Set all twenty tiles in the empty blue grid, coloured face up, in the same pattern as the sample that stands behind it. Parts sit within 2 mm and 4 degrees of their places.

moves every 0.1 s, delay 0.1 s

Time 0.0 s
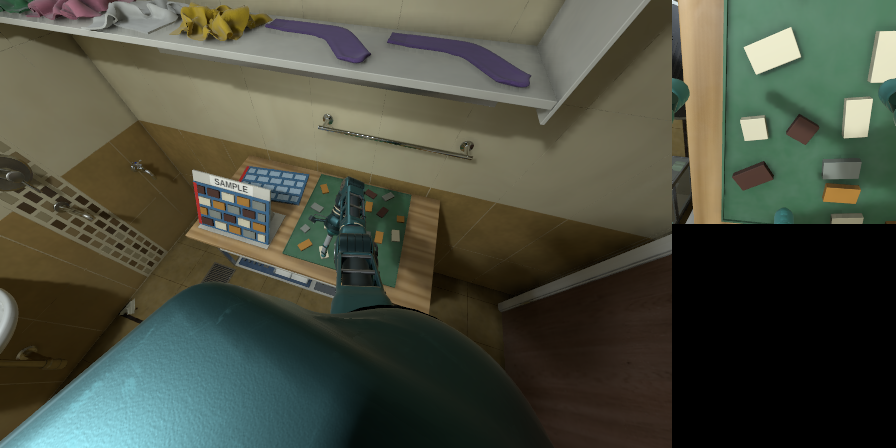C557 R503692359500600500562500578148t500416653i573542653m427542653e512619309 E539557

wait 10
R501501502501503498500t500506500i495497500m505497500
R502503505502507496500t500512500i490494500m510494500
R503505507503511494500t500511500i490494500m510494500
R504506509503515493500t500509500i491495500m509495500
R504506509503517493500t500506500i491495500m509495500
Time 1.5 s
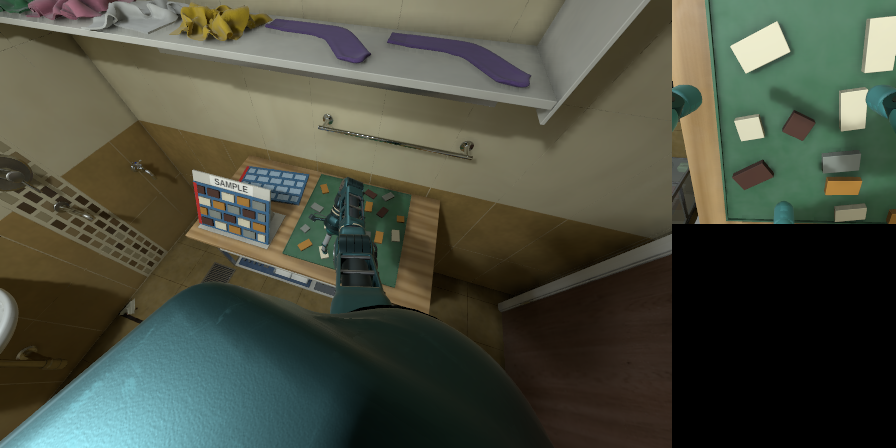C557 R504694361505600502569495572130t500427653i563537653m437537653e511619308 E539557

R504506508504518493500t500505500i491495500m509495500
R504506507504518493500t500505500i491495500m509495500
R503505507503519494500t500507500i491495500m509495500
R502504507503519495500t500508500i490494500m510494500
R502504506504519496500t500508500i490494500m510494500
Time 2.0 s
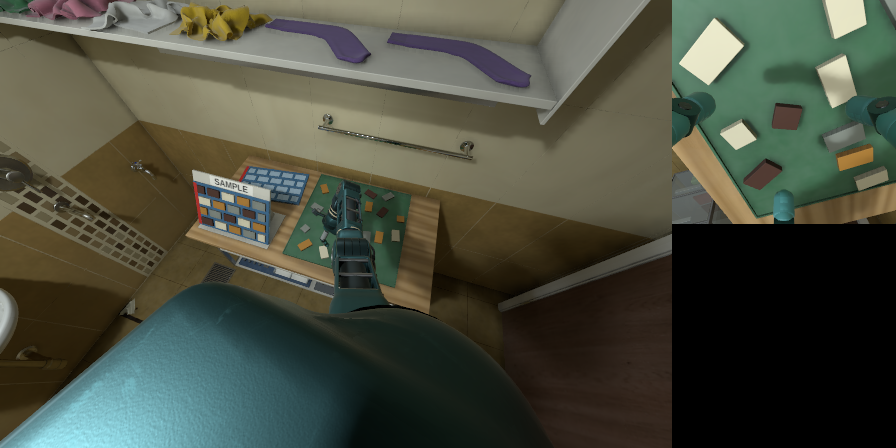C557 R506697365519598503588482545104t500436653i550529653m450529653e510621307 E539557

R501504505504519496500t500508499i490494498m510494498
R500504505504519497500t500508500i490494493m510494493
R499504505503519498500t500508500i490494488m510494488
R498504504503519499500t500510499i490494486m510494486
R497503505504519499500t500512493i496498493m504498493
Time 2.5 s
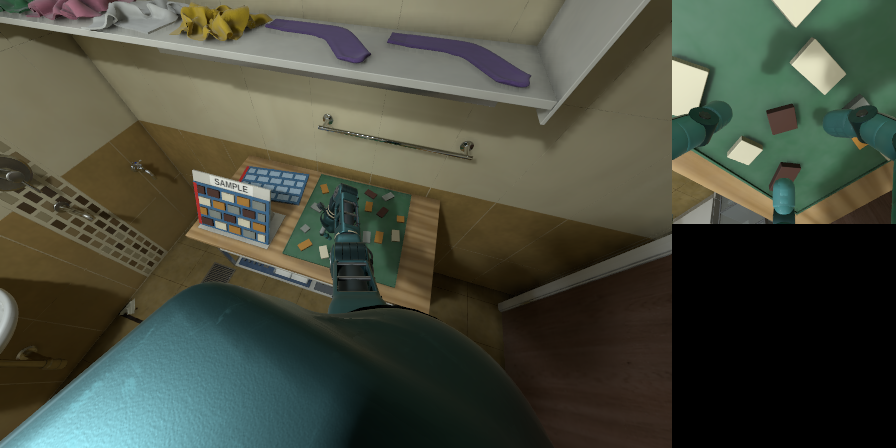C557 R507699368526597501596474510069t500449653i534519646m466519646e509623305 E539557

R496504504504519500500t500512489i497498495m503498495
R496503504504519501500t500511486
R495503504503519502500t500507496i496498497m504498497
R494503504504519502500t500498501i500500499m500500499
R493502505504518503500t500500498i501500500m499500500
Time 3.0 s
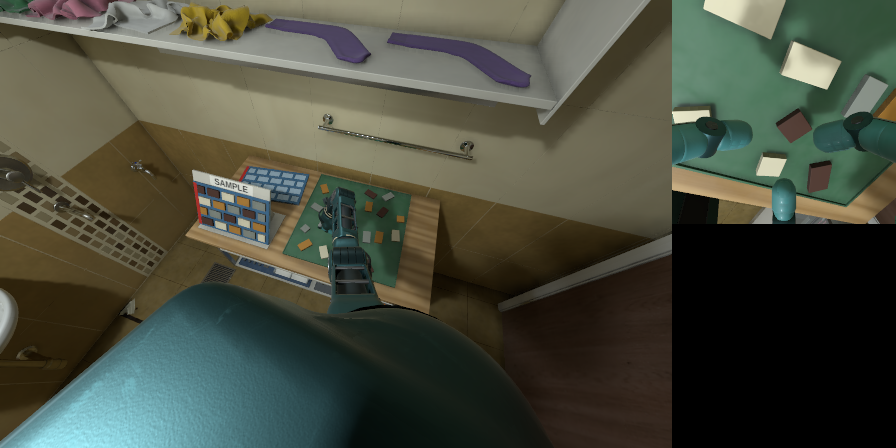C557 R505701370525597497593475474047t500467639i527516636m473516636e508625303 E539557

R493503504504518504500t500502498i499499500m501499500
R492503505504519504500t500505498i494497498m506497498
R491503505503519505500t500501498i501500501m499500501
R490502505504518506500
R490502505504517506500t500499498
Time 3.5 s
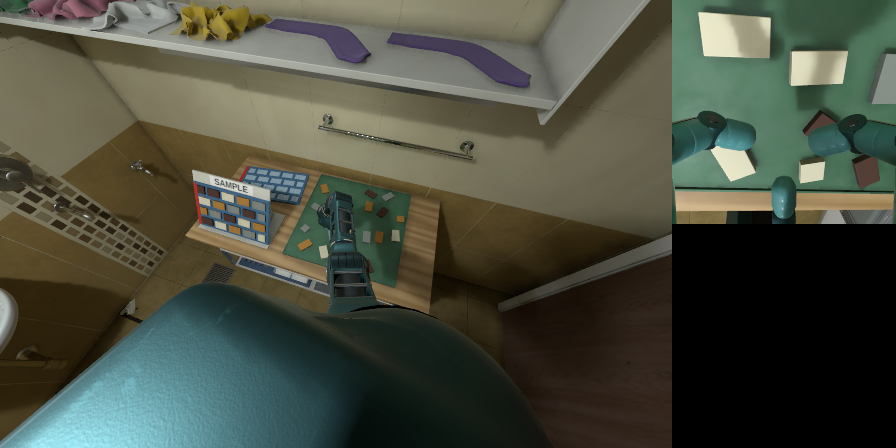C557 R500702372517598495580483442041t500469639i524514635m476514635e507626301 E539557

R489503505504517507500i502501500m498501500
R489502505504517507500
R490502504503515507500
R493501504503511506500
R495501503502507504500
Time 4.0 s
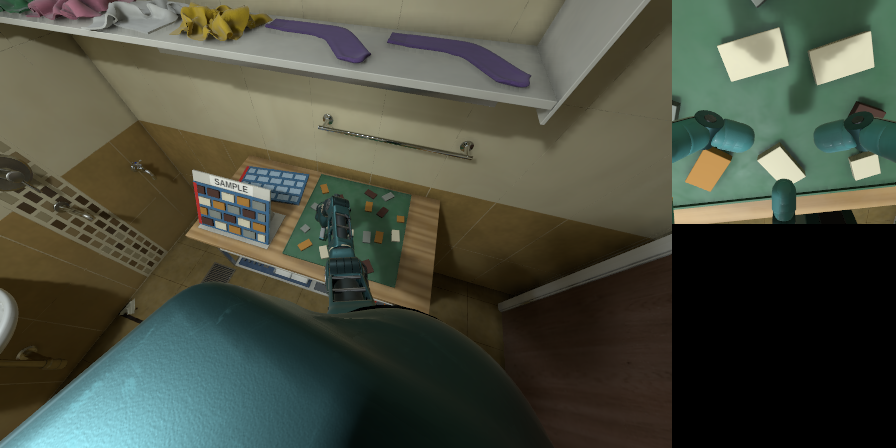C557 R494703375504600498559496420047t500468637i528516636m472516636e506629298 E539557

hold
R499500500500501500500
hold
hold
E498500
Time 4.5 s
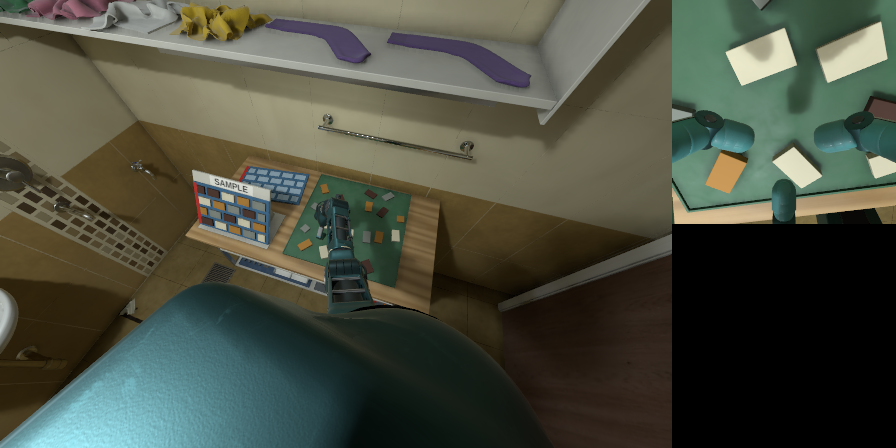C557 R493704376500600500554500416047t500468637i528516636m472516636e506629297 E539557

E481500
E452500
E418500
E392501
E383501
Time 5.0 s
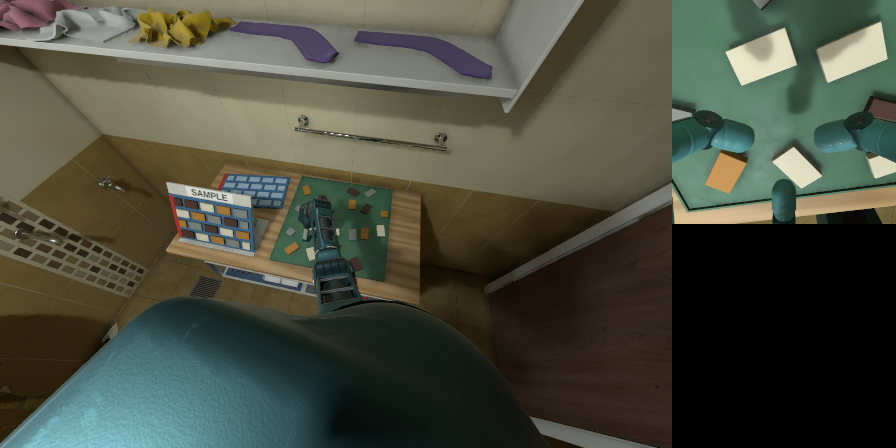C557 R470704373500600500567500425047t500468637i528516636m472516636e496629297 E530557

E394501
E423500
hold
hold
hold
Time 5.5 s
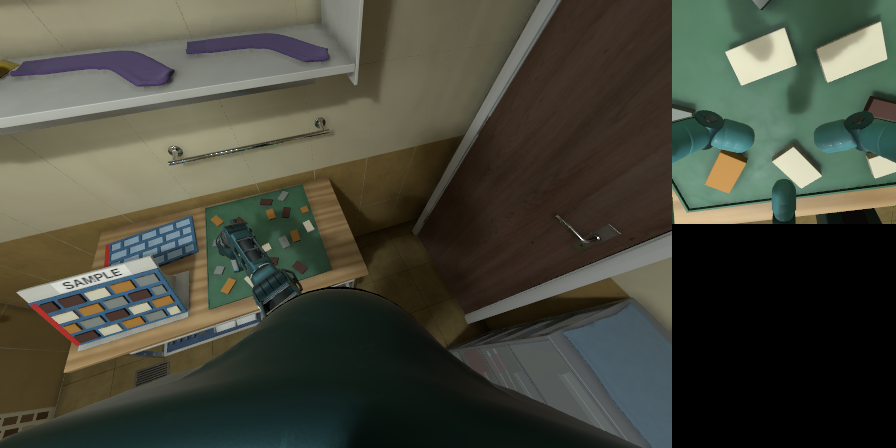C557 R408704341500600500594500466047t500468637i528516636m472516636e467629287 E501557

hold
hold
hold
hold
R501500501
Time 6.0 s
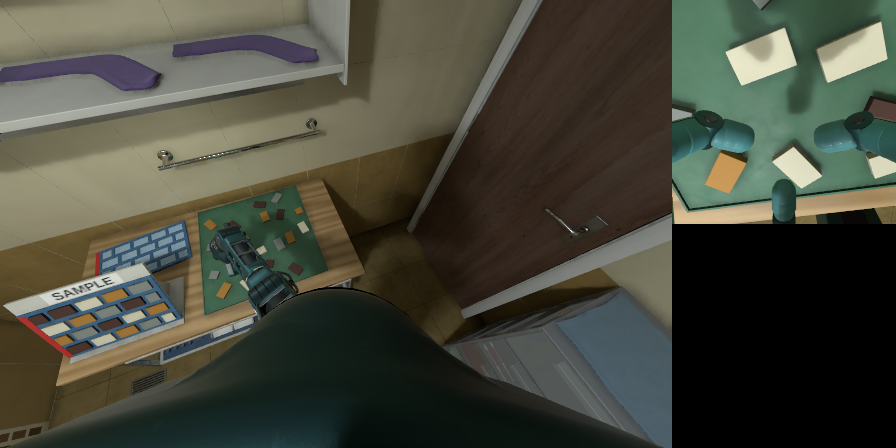C557 R406704339500600500595500468047t500468637i528516636m472516636e466629286 E500557

hold
B500500501
B500500502
R501499501 B500500503
B500500504
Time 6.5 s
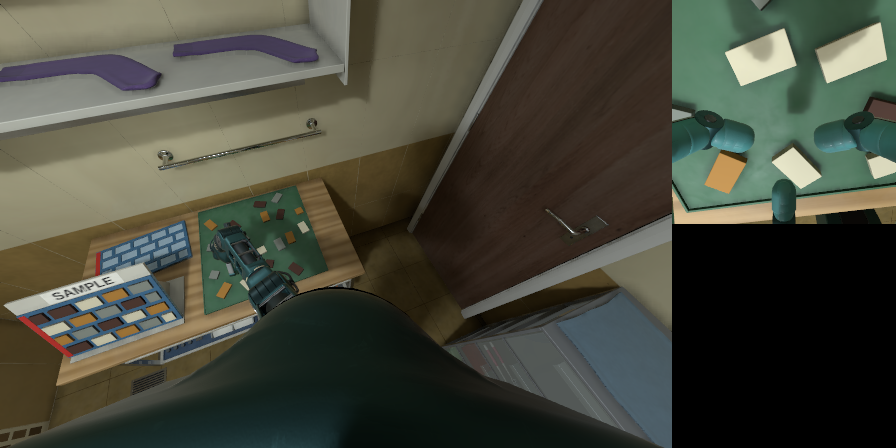C557 R406704339500600500595500468047t500468637i528516636m472516636e466629286 E500557

R502500501500501500500 B500500505
R503501501 B500500506
R503500503500501500500 B500500506
R504500504 B500500506
R505500504500501500500 B500500507
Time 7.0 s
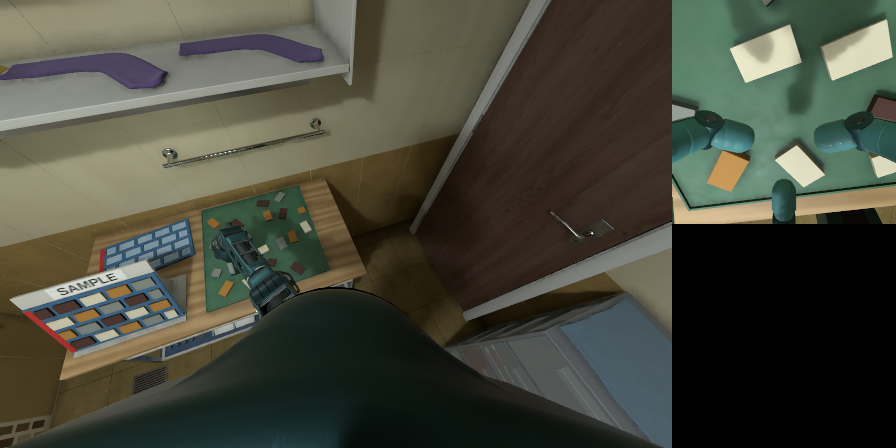C557 R407704340500600500594500467047t500468637i528516636m472516636e467629286 E500557

R505500503500501500500 B500500508
R505500504500502500500 B500500508
R506500505 B500500509
R506500505500501500500 B500500510
R507500505500502500500 B500500510
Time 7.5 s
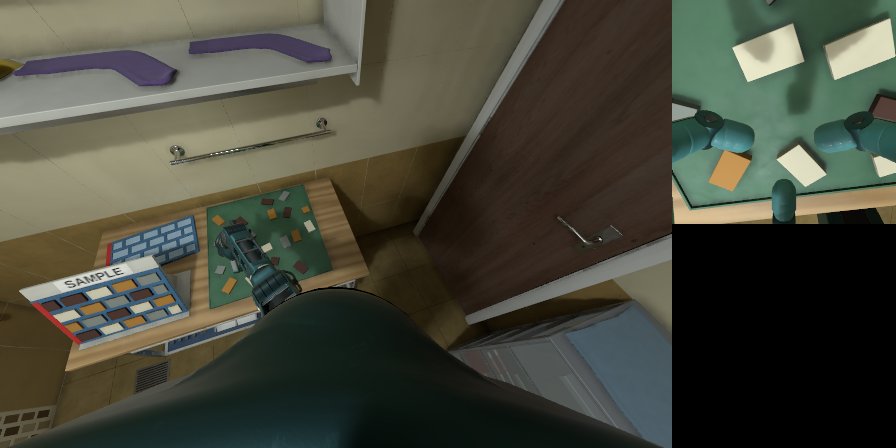C557 R410704342500600500594500465047t500468637i528516636m472516636e468630287 E500557

R508500506500502500500 B500500511
R508499506500502500500 B500500511
R508499506500502500500 B500500512
R509500507500502500500 B500500513
R510500507500502500500 B500500514
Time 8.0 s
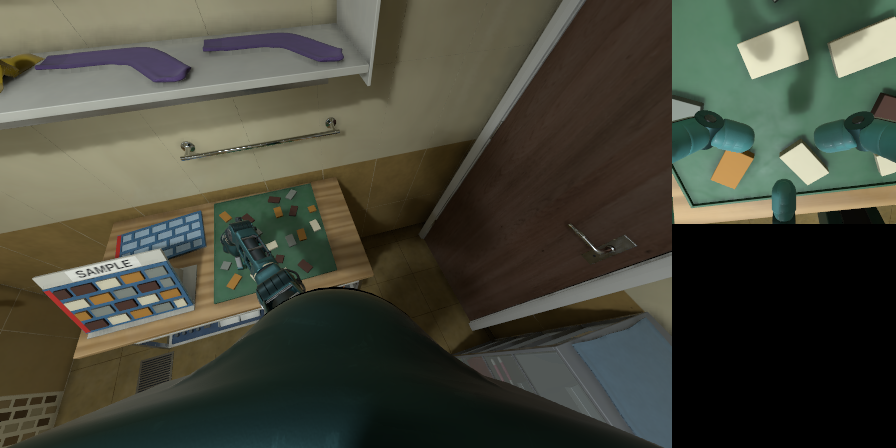C557 R414704345500600500592500462047t500468637i528516636m472516636e470630288 E500557

R510500507500502500500 B500500514
R511500507500503500500 B500500514
R512500508500503500500 B500500515
R512500508500503500500 B500500516
R512500508500503500500 B500500517
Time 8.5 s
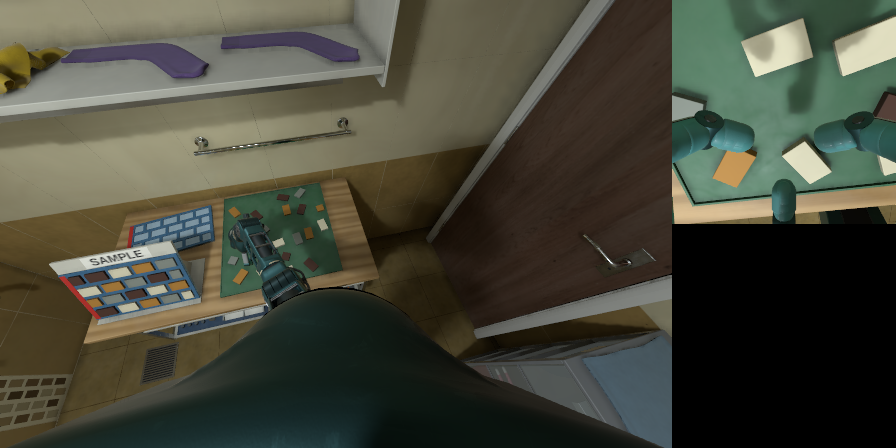C557 R420704349500600500591500458047t500468637i528516636m472516636e473631289 E500557

R513500508500503500500 B500500517
R514500509500503500500 B500500517
R515500509500503500500 B500500518
R515500508500503500500 B500500518
R515500508500504499500 B500500519
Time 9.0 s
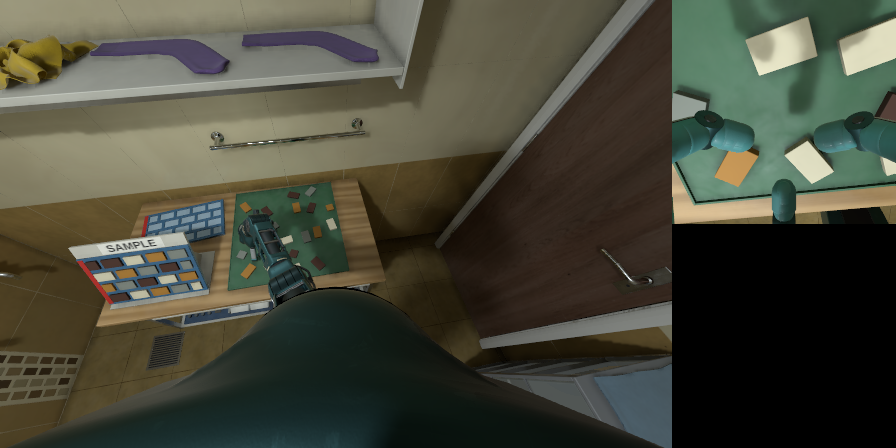C557 R427704354500600500588500453047t500468637i528516636m472516636e476631290 E500557

R515500509500504499500 B500500519
R516500509500504500500 B500500520
R517500509500503500500 B500500520
R518500508501503500500 B500500521
R518499509501504500500 B500500521
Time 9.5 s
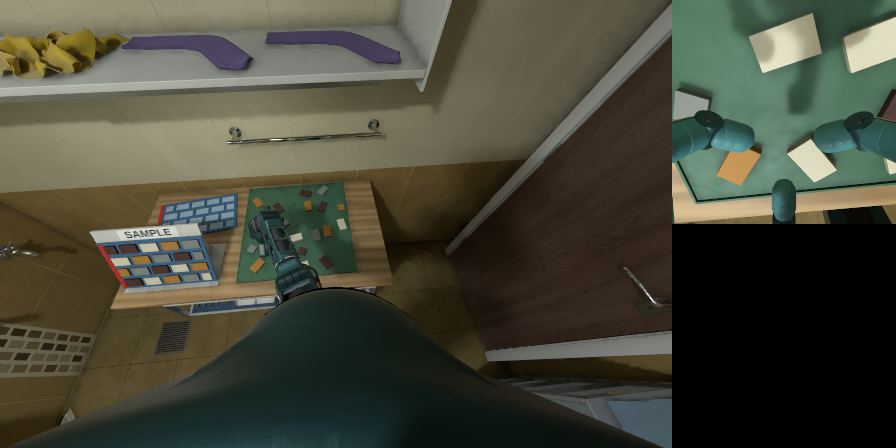C557 R435704358500600500585500447047t500468637i528516636m472516636e479632292 E500557

R519500508500504500500 B500500522
R519500508500504500500 B500500522
R519501508500504500500 B500500522
R520500509500504500500 B500500523
R521500509500505500500 B500500523
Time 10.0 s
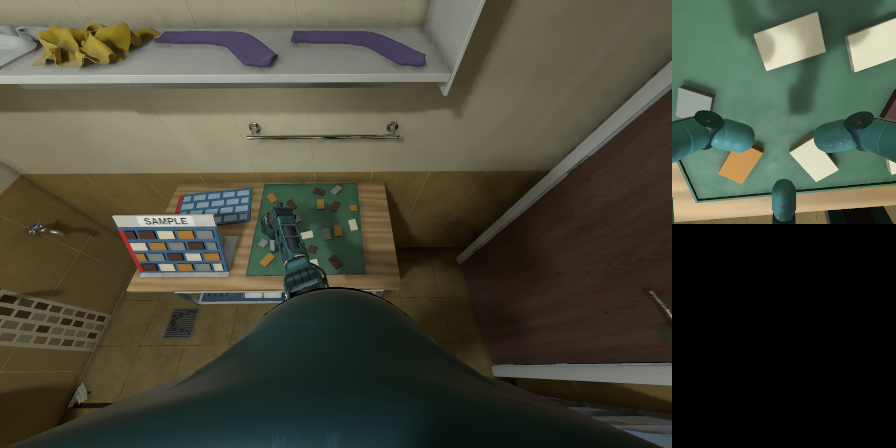C557 R445704363500600500581500441047t500468637i528516636m472516636e484632292 E500557

R521500508500505500500 B500500523
R522500507500504499500 B500500524
R522500507500504499500 B500500524
R522500507500505500500 B500500524
R523500507500505500500 B500500524
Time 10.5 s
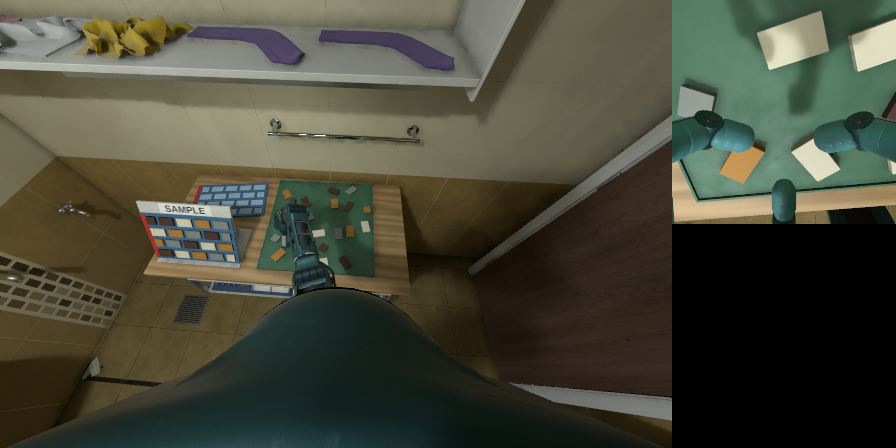C557 R456704367500600500576500434047t500468637i528516636m472516636e488633293 E500557

R523499506500505500500 B500500525
R523500506500505500500 B500500525
R523500506500504500500 B500500525
R524500505500504500500 B500500525
R525500505500505499500 B500500526
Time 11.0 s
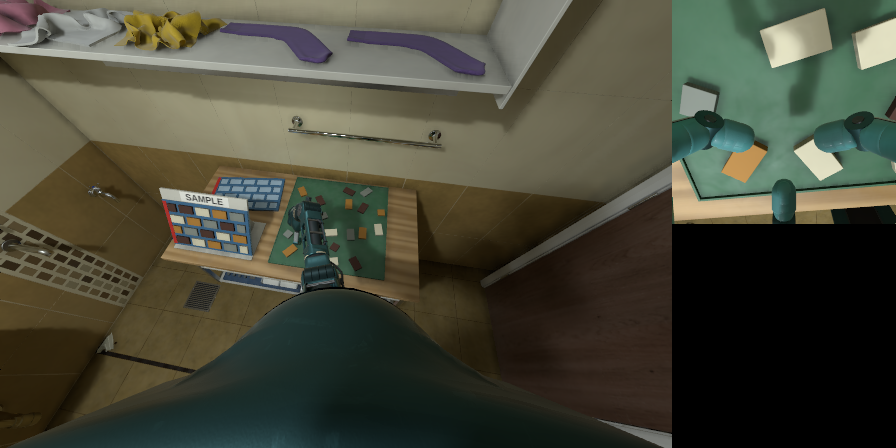C557 R467704370500600500570500428047t500468637i528516636m472516636e492633294 E500557

R525500504500505499500 B500500526
R525500504500505500500 B500500526
R525500504500505500500 B500500526
R526500504500505500500 B500500526
R526500503500505500500 B500500526
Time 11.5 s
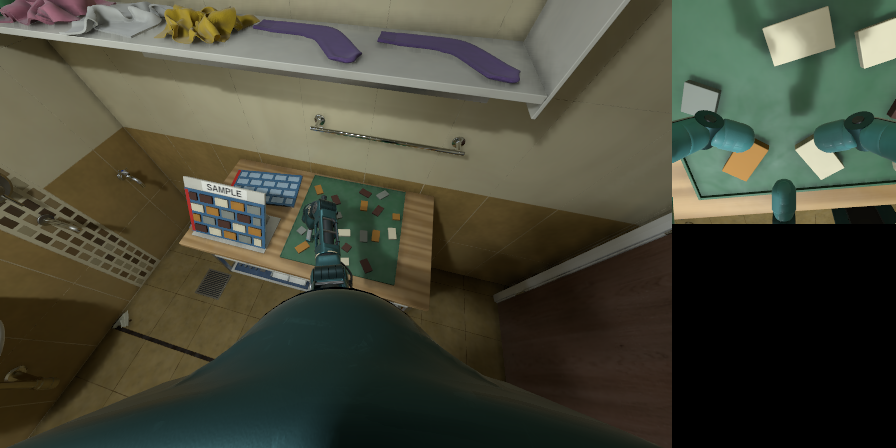C557 R481704373500600500563500422047t500468637i528516636m472516636e498633294 E500557

R526500502500505500500 B500500526
R525500501500505499500 B500500526
R525500501500505499500 B500500526
R526500501500505500500 B500500526
R526500501500505500500 B500500526
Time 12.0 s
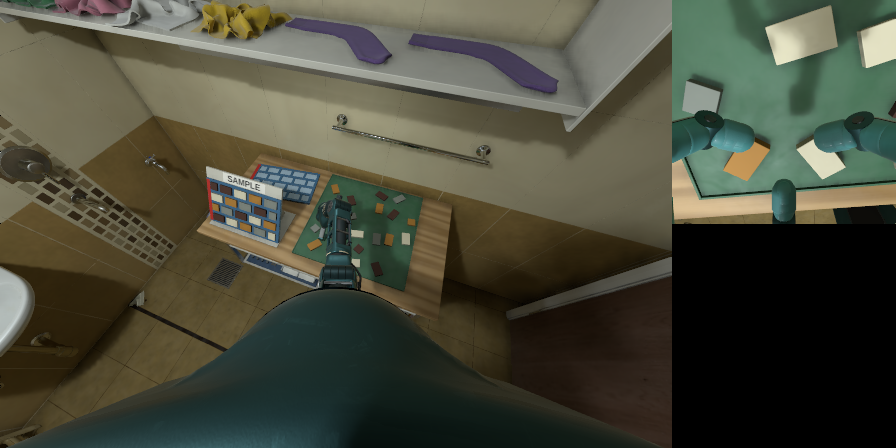C557 R496704374500600500555500416047t500468637i528516636m472516636e503633295 E500557

R526500500500505500500 B500500526
R526500499500505500500 B500500526
R526500499500505500500 B500500526
R525500498500505500500 B500500526
R525499498500505499500 B500500526
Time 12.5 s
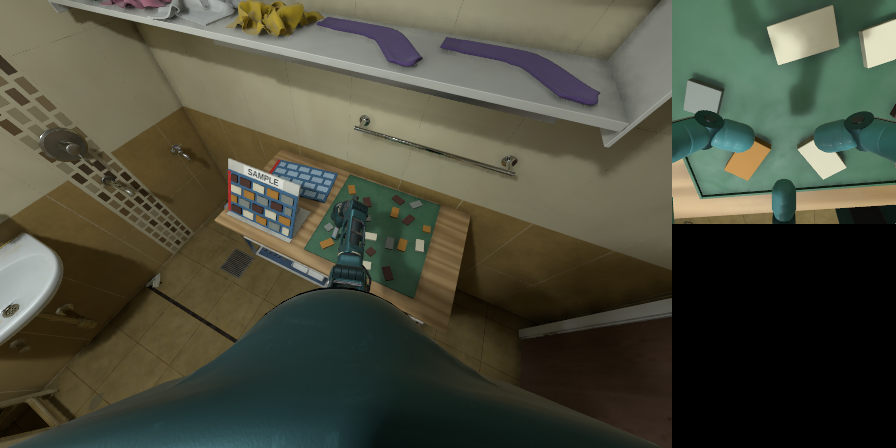C557 R510704374500600500547500412047t500468637i528516636m472516636e509633294 E500557

R526500497500505499500 B500500526
R526500497500505500500 B500500525
R526500497500505500500 B500500525
R525500496500505500500 B500500525
R524500496500505500500 B500500525
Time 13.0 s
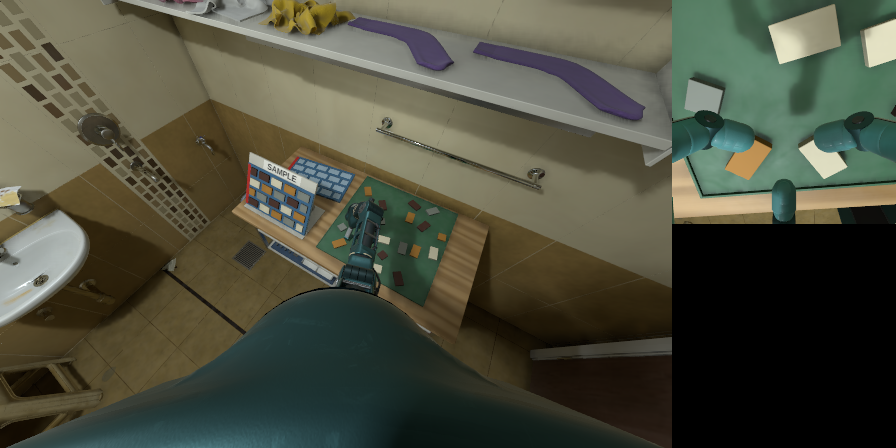C557 R523704373500600500538500408047t500468637i528516636m472516636e514633294 E500557

R524500495500505500500 B500500525
R524499495500505499500 B500500524
R524500494500505499500 B500500524
R524500494500505500500 B500500524
R523500494500505500500 B500500524
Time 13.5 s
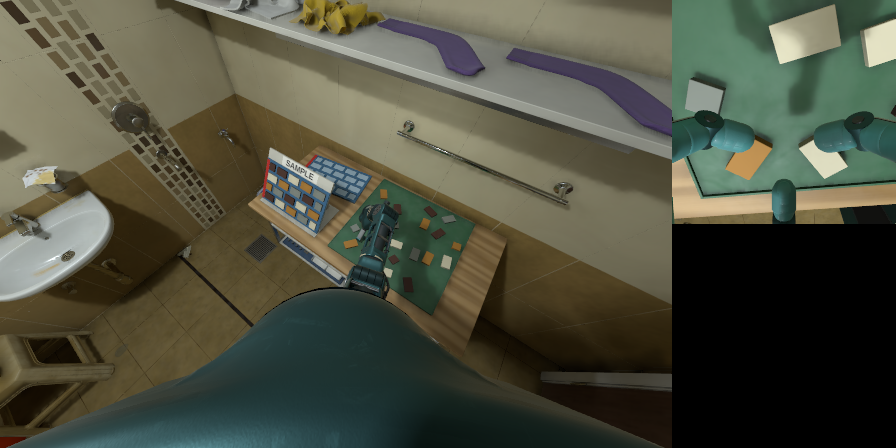C557 R536704370500600500530500405047t500468637i528516636m472516636e519633293 E500557

R522500493500504500500 B500500523
R522500493500504500500 B500500523
R522500493500505500500 B500500522
R522500493499505500500 B500500522
R522500492499504500500 B500500522
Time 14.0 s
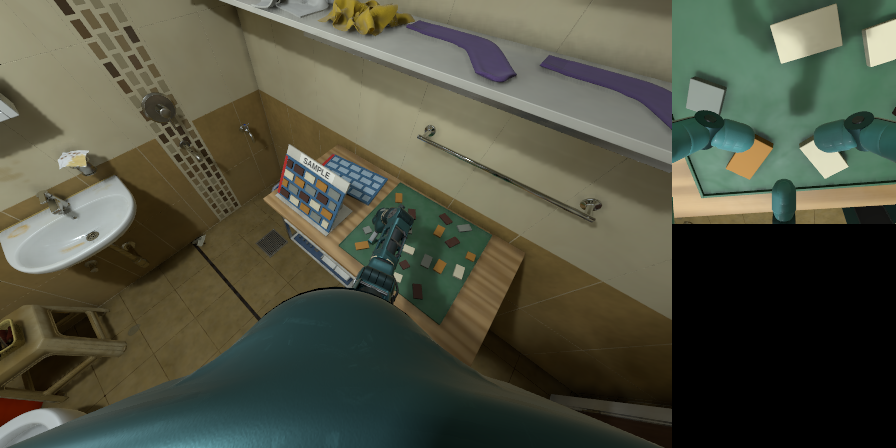C557 R548704367500600500521501402047t500468637i528516636m472516636e524632291 E500557

R520500492500504499500 B500500522
R519500492500504499500 B500500521
R520500492500504500500 B500500520
R520499492500504500500 B500500520
R519500491500504500500 B500500520
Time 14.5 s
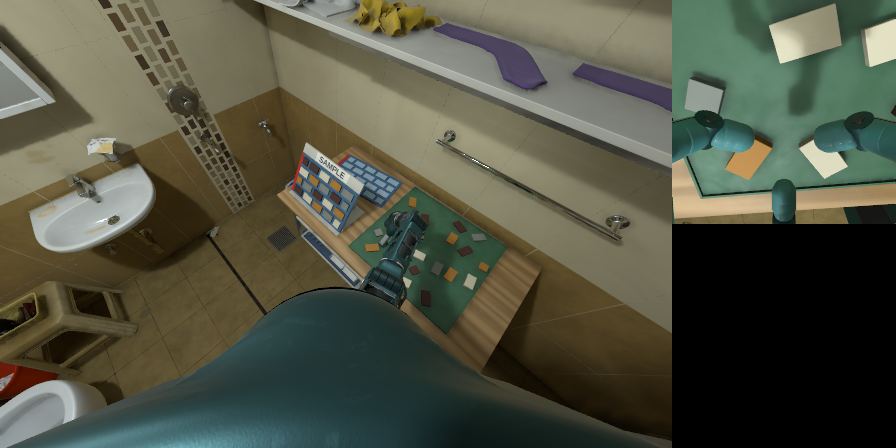C557 R558704363500600500515500401047t500468637i528516636m472516636e528631291 E500557

R518500491500504500500 B500500519
R518500491500504500500 B500500518
R517500491500504500500 B500500518
R516500492500504500500 B500500518
R515500492500503500500 B500500517
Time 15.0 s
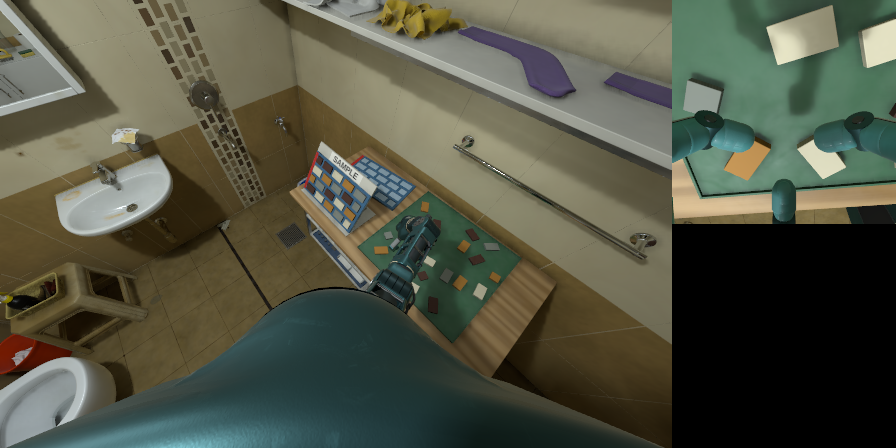C557 R569704358500600500506500400047t500468637i528516636m472516636e532630289 E500557

R515500492500503499500 B500500517
R515500491500503499500 B500500516
R514500491500504500500 B500500515
R514499492500503500500 B500500515
R513499492500503500500 B500500515
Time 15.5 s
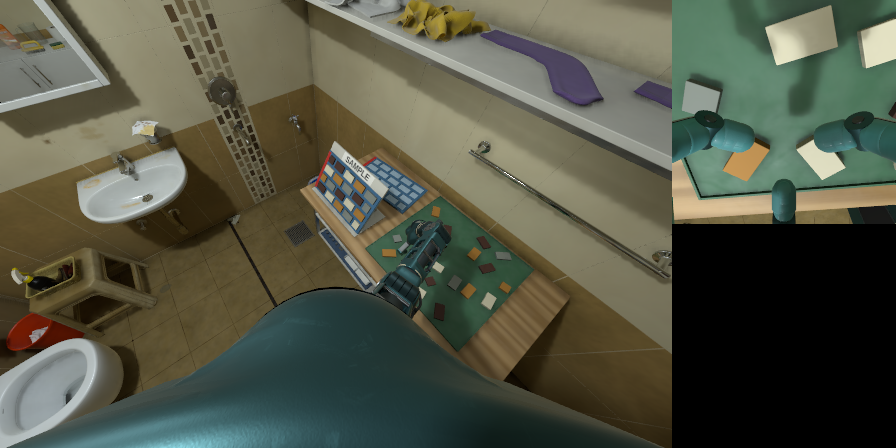C557 R577704354500600500500500400047t500468637i528516636m472516636e536630287 E500557

R512500492500503500500 B500500514
R512501492500503500500 B500500513
R512500492500503500500 B500500512
R511500493500503500500 B500500512
R510500493 B500500511
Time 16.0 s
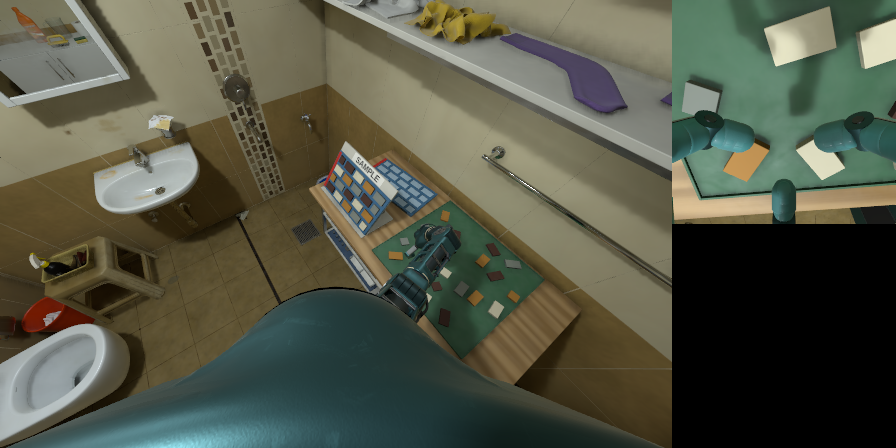C557 R583704350500600500495500400047t500468637i528516636m472516636e539629286 E500557

R510500493500502500500 B500500511
R509500493499502500500 B500500510
R509500494499502500500 B500500509
R508499494500502500500 B500500508
R507499494500502499500 B500500508
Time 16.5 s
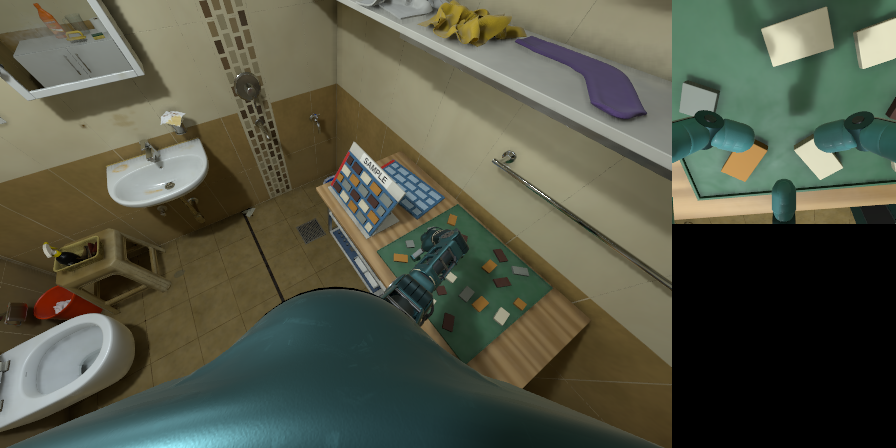C557 R589704346500600500491500400047t500468637i528516636m472516636e541628285 E500557

R506500494500502500500 B500500508
R507500495500502500500 B500500507
R507500496 B500500506
R505500496500501500500 B500500505
R504500496500501500500 B500500504
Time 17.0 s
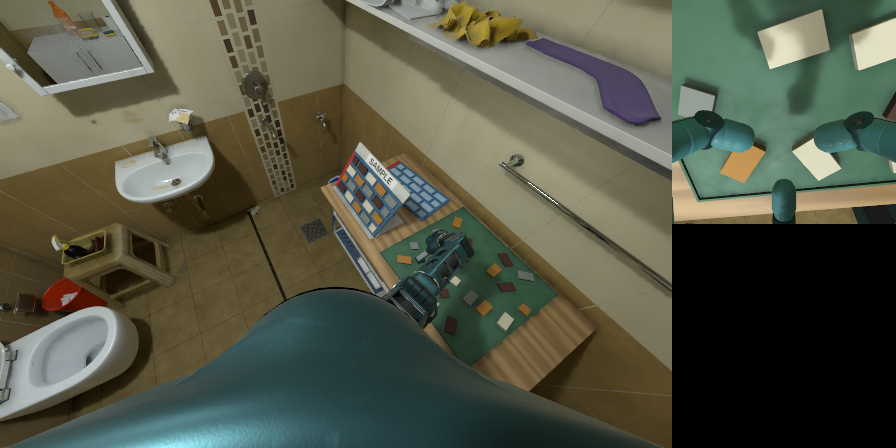C557 R593704343500600500487500401047t500468637i528516636m472516636e543628284 E500557

R504500496500501500500 B500500504
R504500497500501500500 B500500503
R503500498 B500500502
R502500498500501500500 B500500502
R502500498
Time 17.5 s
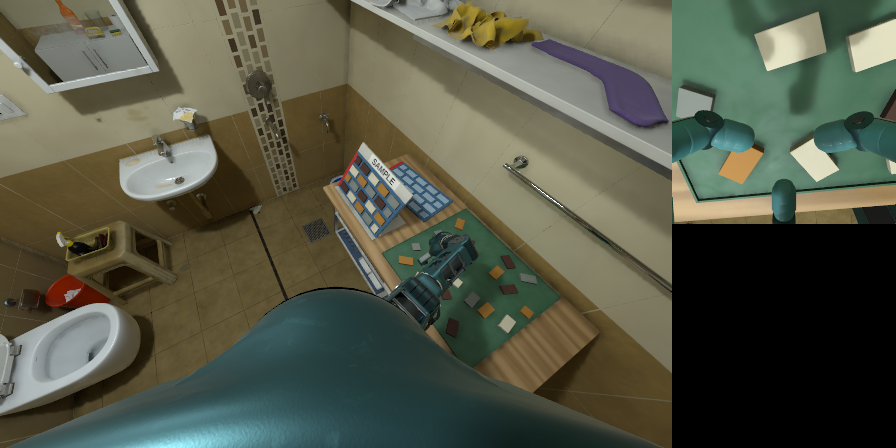C557 R595704342500600500486500401047t500468637i528516636m472516636e544627283 E500557

R507500493500502500500
R515500486500504500500
R515500486500504500500 B501500499
R508500491 B502500499
R502500496 B503500500
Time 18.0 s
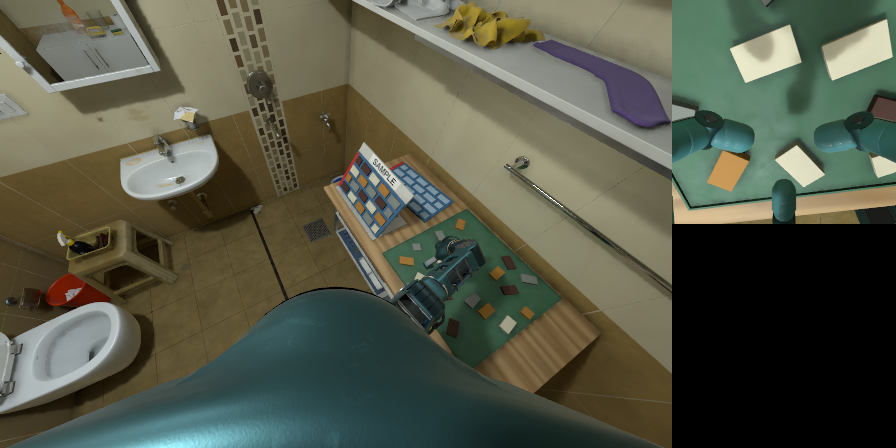C557 R600704337500600500481500402047t500468637i528516636m472516636e546627281 E500557

R499500497 B504500500
R499500496 B504500500
R499500495 B505500500
R500500494 B506500500
R500500494 B507500500
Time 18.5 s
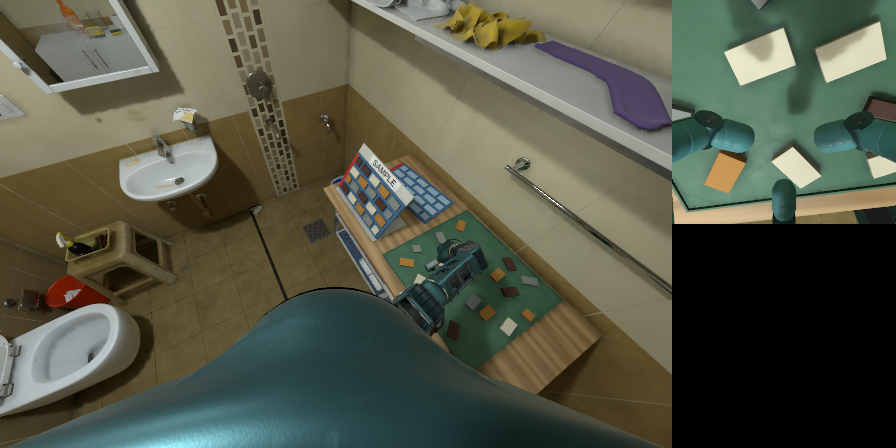C557 R600704334500600500481500402047t500468637i528516636m472516636e546628279 E500557

R500500493 B507500500
R500500492 B507500500
R500500491 B508500500
R500500491 B509500500
R500500490 B510500500
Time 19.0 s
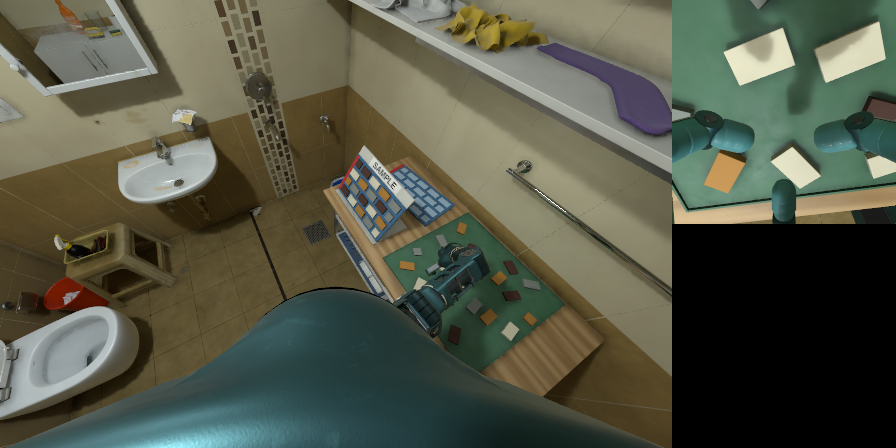C557 R600704330500600500481500402047t500468637i528516636m472516636e544630276 E500557

R500500490 B510500500
R500500489 B511500500
R500500488 B512500500
R500500488 B512500500
R500500488 B513500500
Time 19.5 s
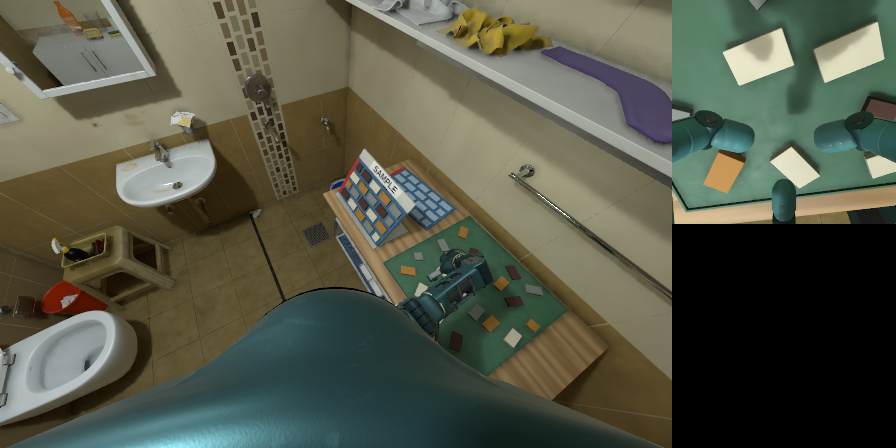C557 R600704325500600500481500402047t500468637i528516636m472516636e542633273 E500557

R500500486 B513500500
R499500486 B514500500
R500500486 B514500500
R500500485 B515500500
R500500485 B515500500
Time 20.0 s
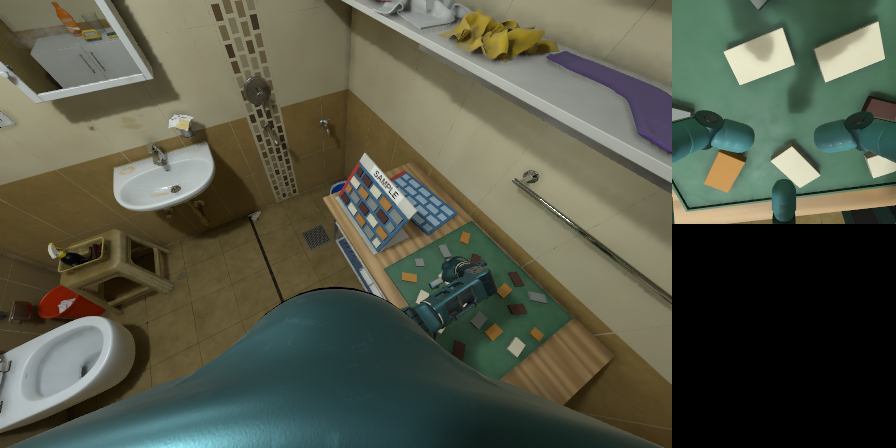C557 R600703318500600500481500402047t500468637i528516636m472516636e540636269 E500557

R500500484 B515500500
R500501483 B516500500
R500500483 B516500500
R500500484 B516500500
R499500484 B517500500
